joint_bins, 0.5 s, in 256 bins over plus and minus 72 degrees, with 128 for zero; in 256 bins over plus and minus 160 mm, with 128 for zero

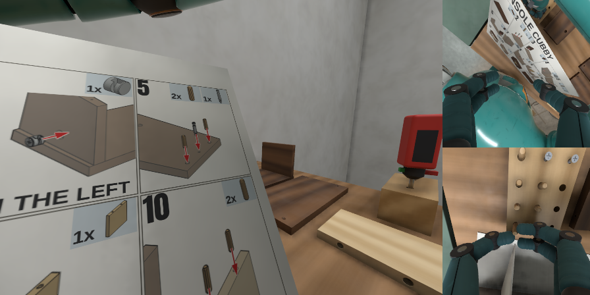R joints 132 8 -102 68 114 -68 162, 444 175 45, 0 0 -100, 15 -99 0, 2, tips 0 -11 128, 12 9 130, -12 9 129. L joints 153 63 -62 120 -37 101 52, 245 86 386, 2 1 -100, 65 -76 1, 54, tips 0 36 145, 12 -35 147, -12 -35 147. Torso joints 396. Base. Camera 174 -52 202, 82 -56 -14, -57 -83 0

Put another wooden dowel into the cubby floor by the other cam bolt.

132 130 129 129 131 125 127 0 128 127 129 128 128 129 128 128 129 128 128 128 128 128 128 128 110 128 128 128 128 128 128 128 128 128 127 128 128 128
